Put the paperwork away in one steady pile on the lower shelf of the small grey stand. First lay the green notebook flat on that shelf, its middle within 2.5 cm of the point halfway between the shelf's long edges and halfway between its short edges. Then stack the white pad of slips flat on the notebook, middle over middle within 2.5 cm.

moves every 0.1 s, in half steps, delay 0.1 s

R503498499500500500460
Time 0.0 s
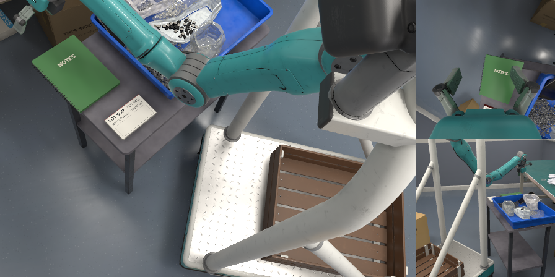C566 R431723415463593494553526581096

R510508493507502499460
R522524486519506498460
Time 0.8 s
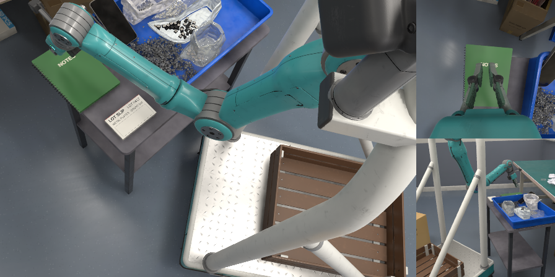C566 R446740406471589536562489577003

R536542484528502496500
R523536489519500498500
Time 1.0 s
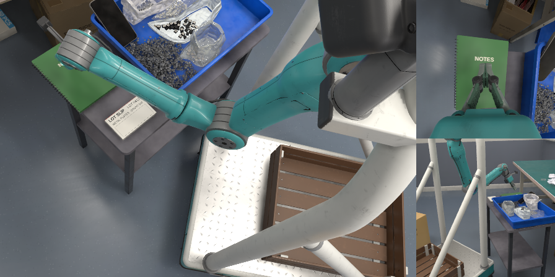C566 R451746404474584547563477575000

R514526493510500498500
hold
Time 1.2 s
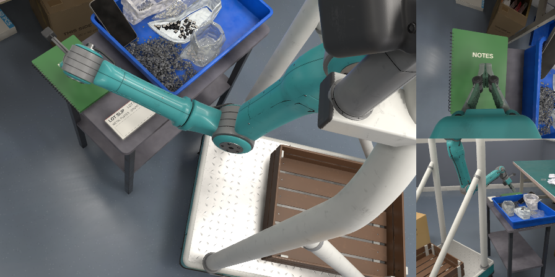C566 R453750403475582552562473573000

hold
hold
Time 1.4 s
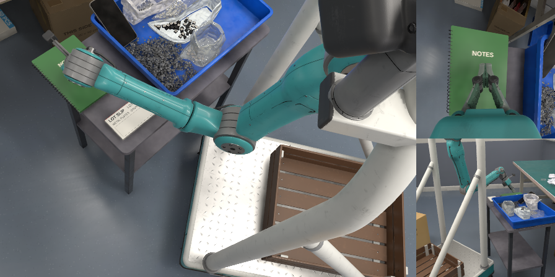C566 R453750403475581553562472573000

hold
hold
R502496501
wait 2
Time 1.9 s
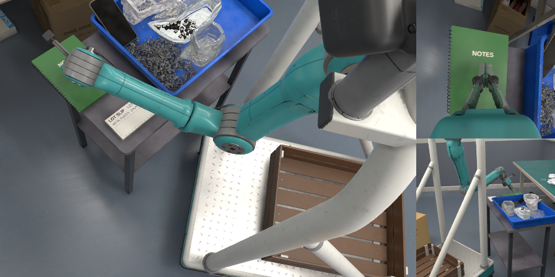C566 R453750403475581553562472573000

R502500501
R503510499
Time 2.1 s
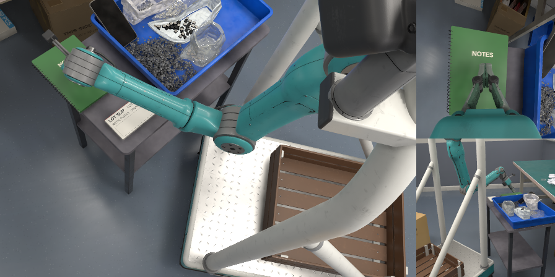C566 R453750403475581553562472573000

R503520499
R502522501
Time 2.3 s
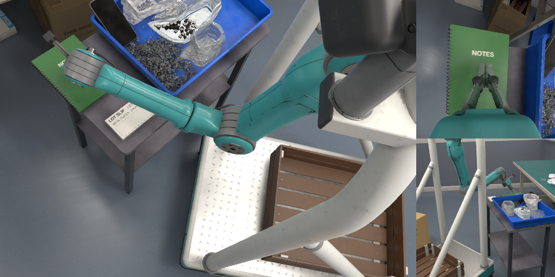C566 R453752403475581553562472573000

R502520501
R503518499
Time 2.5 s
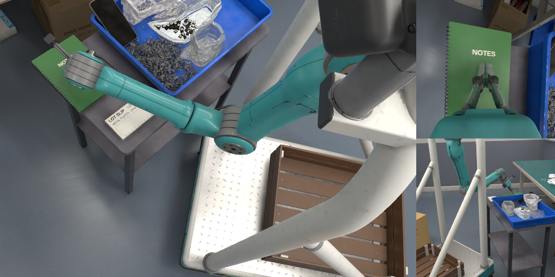C566 R453755403475581553562472573000

R501512498
R494506493
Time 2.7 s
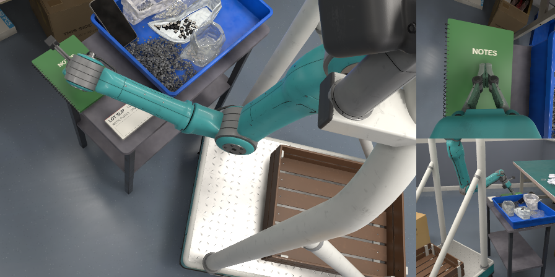C566 R453756403475581553562472573000

R489506486
R485506480
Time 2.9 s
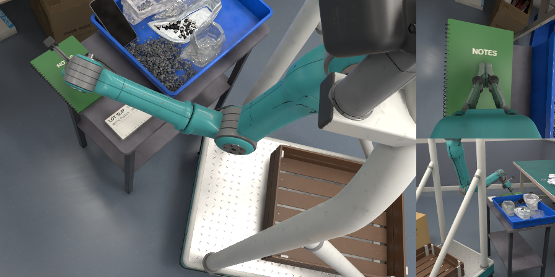C566 R452756402475581553562472573000

R483506479
R483506479
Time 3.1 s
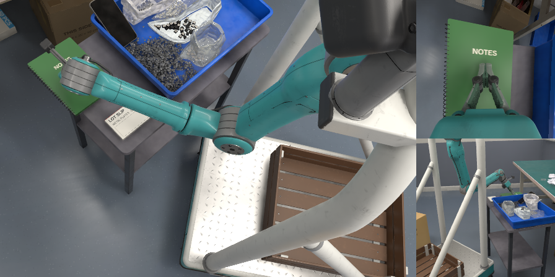C566 R450756400475581553563472573000

R485506480
R486506483
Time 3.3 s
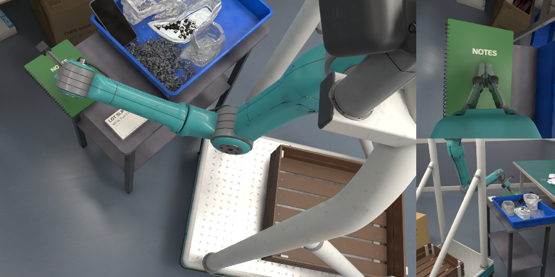C566 R448756398475581553563472573000

R490502484501498498500
R500486476510496493500
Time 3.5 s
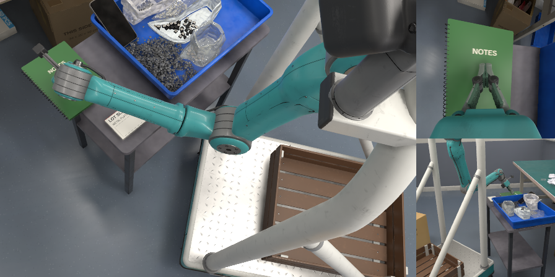C566 R447756396475581553562471573000

R510468465521494488540
R520466447533490480540
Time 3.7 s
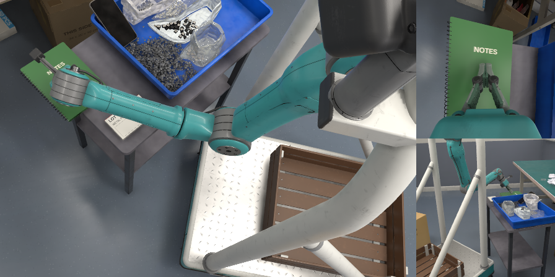C566 R447754393477579557560465572000

R528478434545486474540
R531486424550484472540
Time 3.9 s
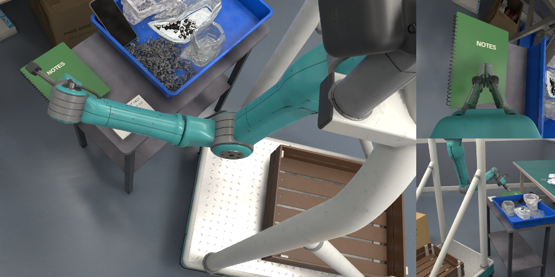C566 R450751387481572567553450569004

R531486419552486473535
R530490421552486473500
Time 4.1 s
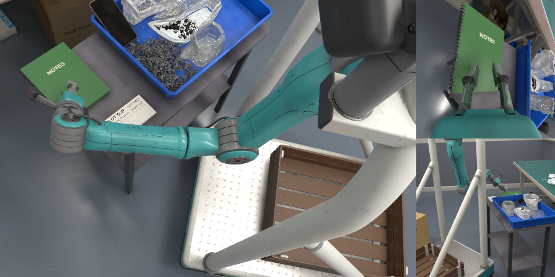C566 R453750378483559579543432560039

R527500427550486472500
R521512435550486472500
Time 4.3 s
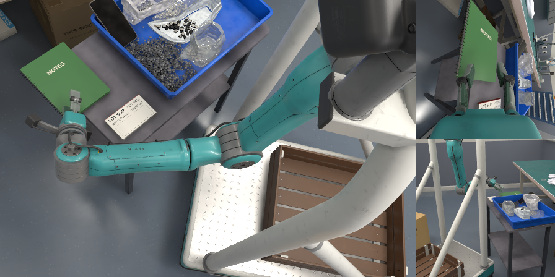C566 R456749369483544588532418547046

R513522444550486472500
R503532455547486473500
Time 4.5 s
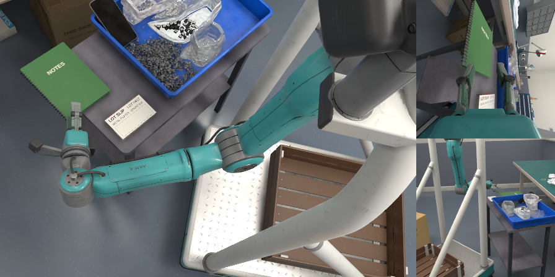C566 R458751362482528594520407531046

R499540464544486476500
R496542480533486480500
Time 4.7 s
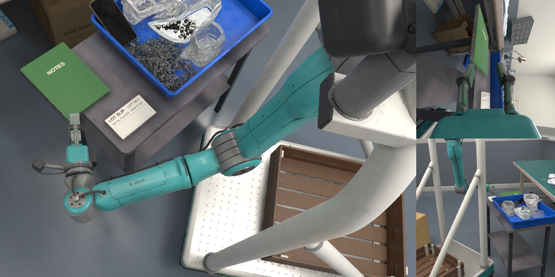C566 R458755357479512597509401514046

R495540497522490486500
R497524503511494494500
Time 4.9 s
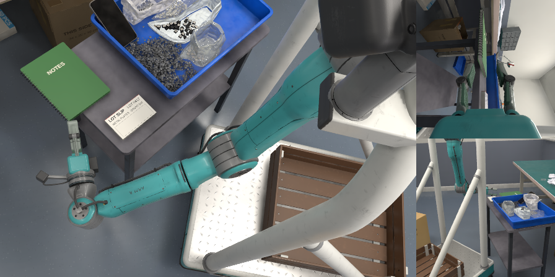C566 R457760356475502597502400503046

hold
hold
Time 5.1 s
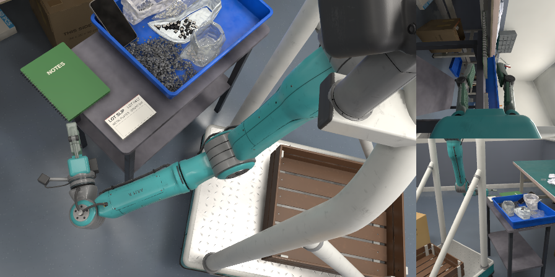C566 R457763356473499596500400499046

hold
R498498523
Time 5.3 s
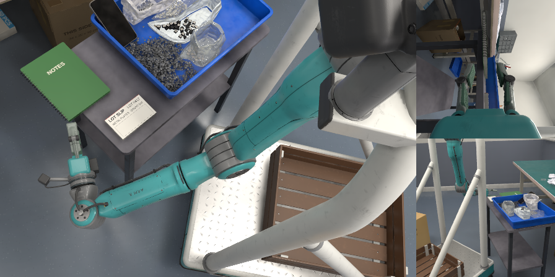C566 R457763356473500596500400500046

R493498548
R490498555
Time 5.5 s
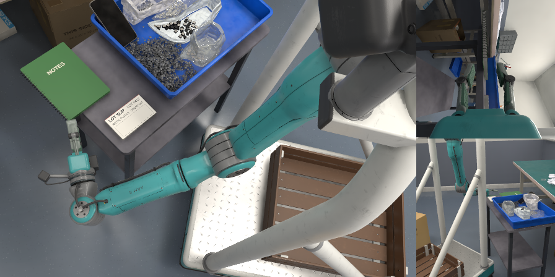C566 R456763360473500596500400500046

R491498549
R493498539
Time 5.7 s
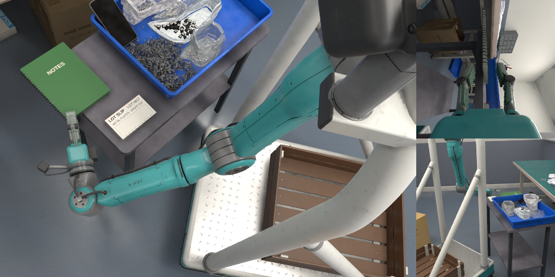C566 R455763366473500596500400500046

R494498528
R497496516
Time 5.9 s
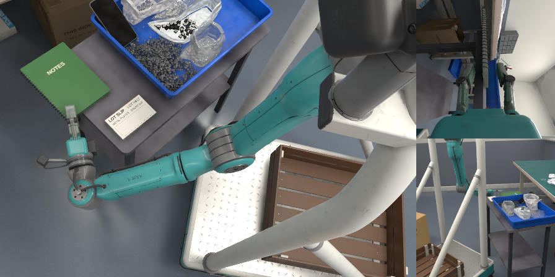C566 R454763370474500596500400500046

hold
hold
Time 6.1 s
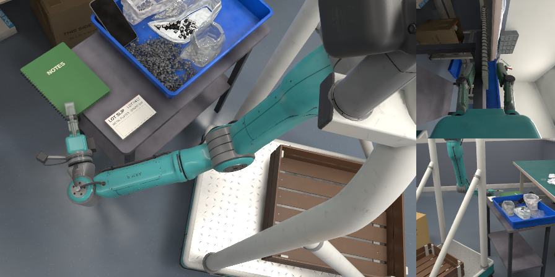C566 R454763371473500596500400500046

R501498498500500500460
R501498498500500500460
R500498500500500500460
R502498501
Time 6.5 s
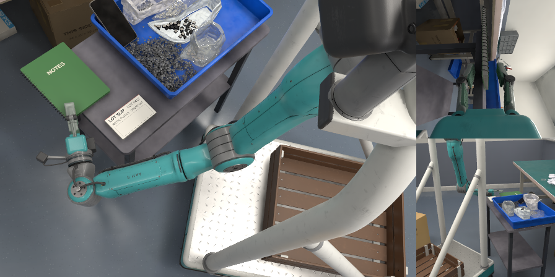C566 R454763371473500596500400500046

hold
hold
hold
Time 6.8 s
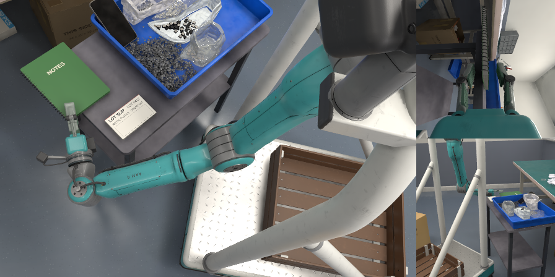C566 R454763371473500596500400500046

hold
R502498501500500500467
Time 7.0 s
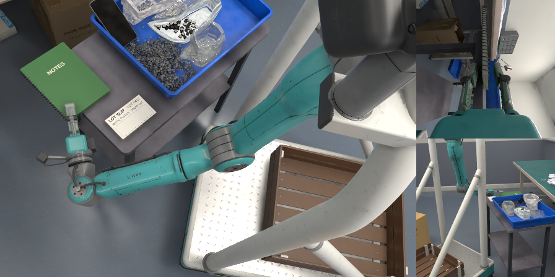C566 R454763371473500596500400500025

hold
R502494501
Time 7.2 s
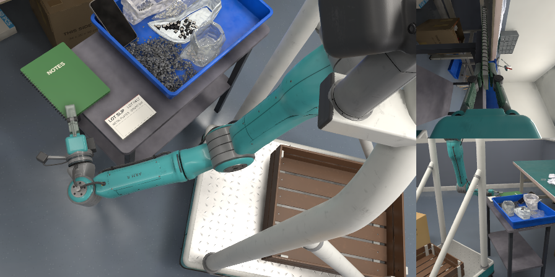C566 R454763371473500596500400500013

R500484500
R500470500
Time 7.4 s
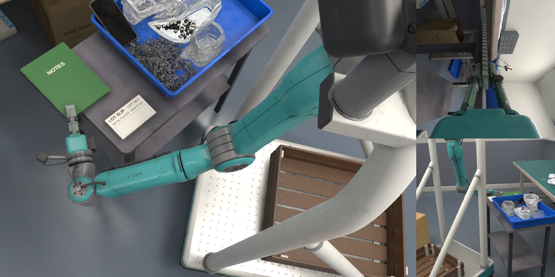C566 R454762371473500596500400500013

R500464500
R503466499
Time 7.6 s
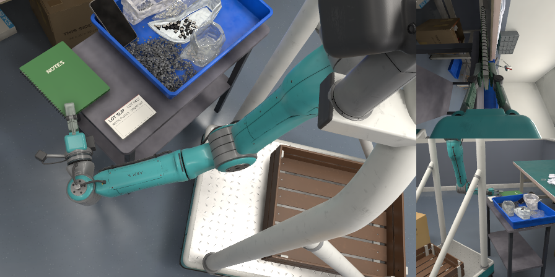C566 R453759371473501596499400501013

R503476499
R502488501
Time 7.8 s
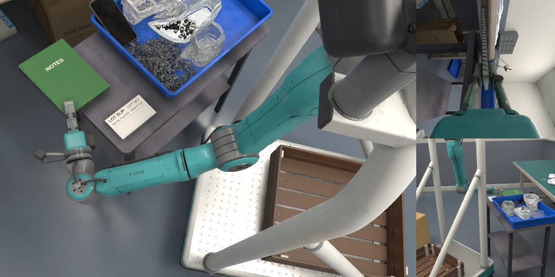C566 R454756371473501596499400501013

hold
hold
R500488471503496503500
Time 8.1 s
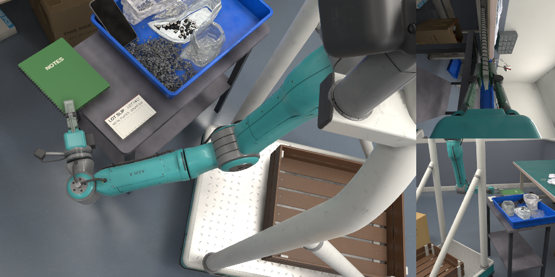C566 R454755371473501596500400501013

R501480441502494505500
R502476419500492504500
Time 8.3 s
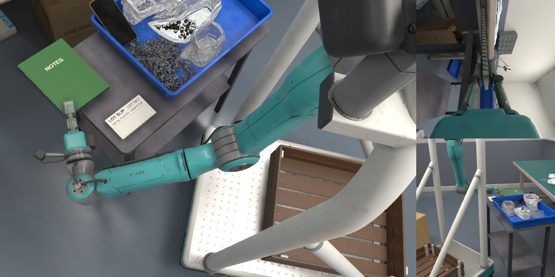C566 R453755368472500596500400501013

R504476405497492505500
R509478399494492504500
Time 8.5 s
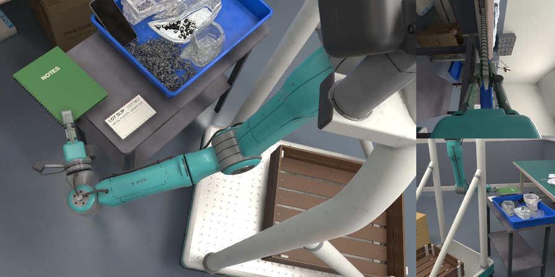C566 R454753359470501595502400502013

R513482396489492504500
R519488396488494503500
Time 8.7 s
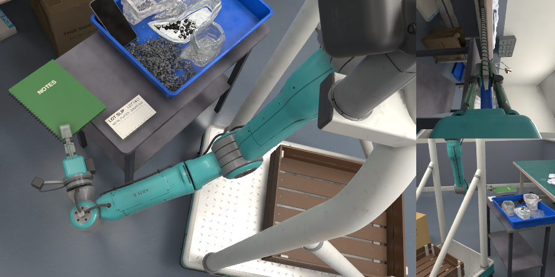C566 R454750348467504594503400505013

R525492397485494500500
R534502401481494498500
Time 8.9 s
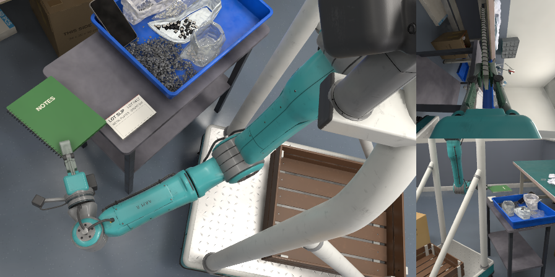C566 R456749336464509593503401511013

R544510406478494496500
R554520412476496491500
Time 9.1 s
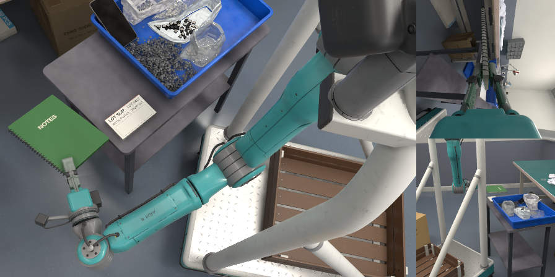C566 R460750325462517591502402519013

R563530421475496488500
R572538434472496485500
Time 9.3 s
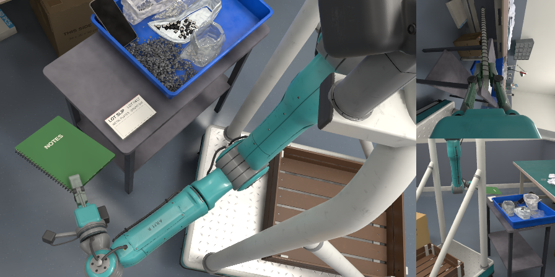C566 R466752315461528588498404529013

R581546449471498482500
R586552467473498481500
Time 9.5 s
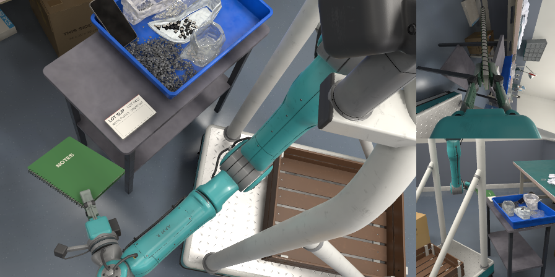C566 R473757307462540583491409540013

R592554483474498479500
R594554497475500478500
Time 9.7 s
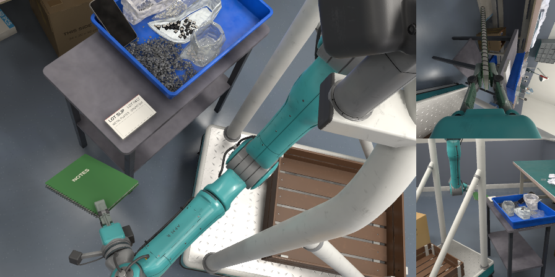C566 R483763303465552578484415550013

R595552509480500477500
R594552521482500476500
